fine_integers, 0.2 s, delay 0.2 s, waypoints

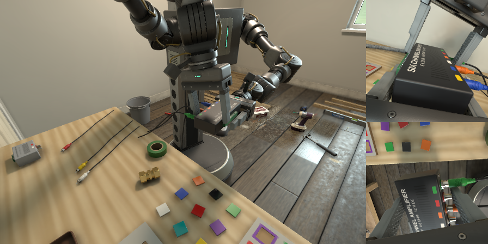R 562 -361 156, 21 7 -97, -92 -33 -22, 74. L 554 -326 129, 34 -94 0, -94 -34 1, 76. Camera 867 -621 389, -73 43 -53, 52 85 -3
56227,-36108,15556,-24189,16951,-1987,7411,55447,-32579,12891,14659,-10145,14576,7582

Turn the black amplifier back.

56369,-39706,16556,-24252,16815,-1980,6448,53930,-29303,11891,14752,-10103,14604,7582
